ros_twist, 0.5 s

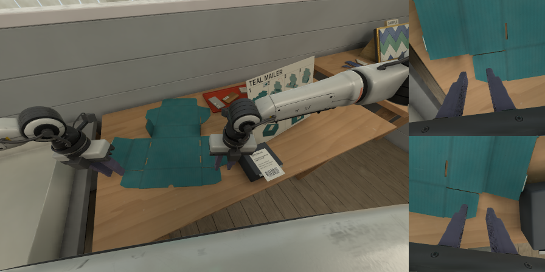R 359 -110 863, 1 7 -100, -8 -99 -8, 36. L 390 283 863, 0 -7 -100, -9 -99 7, 36. Base. Head -8 52. Camera 145 -10 1336, 61 -9 -79, -14 -99 0

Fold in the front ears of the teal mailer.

right_twist: {linear: {x: -0.002, y: 0.005, z: -0.066}, angular: {x: 0.00, y: 0.01, z: -0.02}}
right_gripper: {position: 0.036}
left_twist: {linear: {x: 0.008, y: -0.002, z: -0.063}, angular: {x: 0.00, y: 0.00, z: -0.02}}
left_gripper: {position: 0.036}
cmd_vel: {linear: {x: 0.000, y: 0.000}, angular: {z: 0.000}}
head: {pan: 0.00, tilt: 0.00}
